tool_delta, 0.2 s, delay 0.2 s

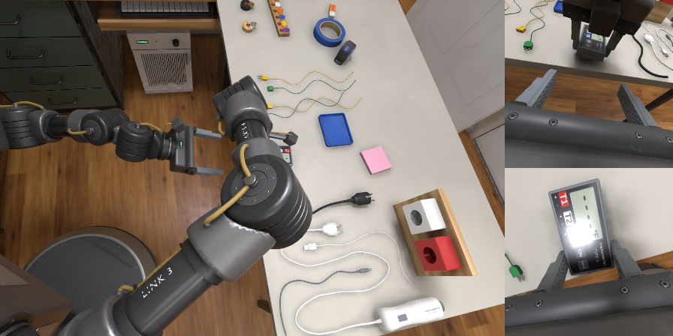R 144 734 316, 29 96 2, 7 0 -100, 61. L 19 716 305, 92 39 8, 9 0 -100, 92. Camera 767, 15 92 35, 99 -16 0

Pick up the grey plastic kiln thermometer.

R495501514500500499490 L500500500
